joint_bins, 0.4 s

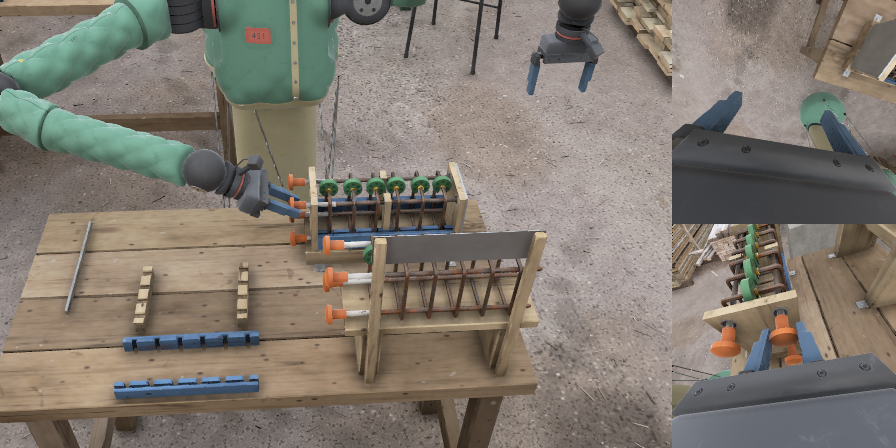R joints 88 49 -96 116 -60 29 -41, 691 2 153, 5 86 -50, 100 -6 0, 34. L joints 12 105 0 114 108 -95 23, 556 606 329, 0 0 -100, 0 -100 0, 110. Torso joints 612. Base. Camera 1837 -69 1154, -73 11 -68, 13 99 2

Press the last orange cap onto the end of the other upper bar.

128 128 128 128 128 128 129 126 128 128 128 128 128 128 128 255 128 128 128 128
